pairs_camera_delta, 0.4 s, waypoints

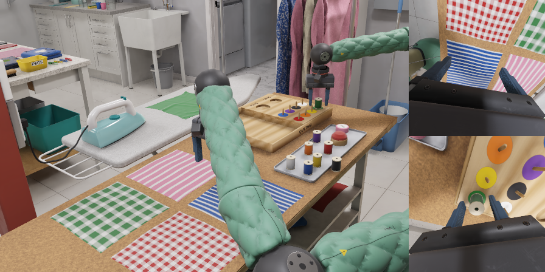R 483 -142 1764, 6 90 42, -99 -1 15, 54. L 30 71 1086, 6 90 42, -75 -24 61, 110. Base. Camera 706, -5 -91 -42

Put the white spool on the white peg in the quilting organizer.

R: position x=-5 y=-38 z=-24 | L: position x=+0 y=+0 z=+0
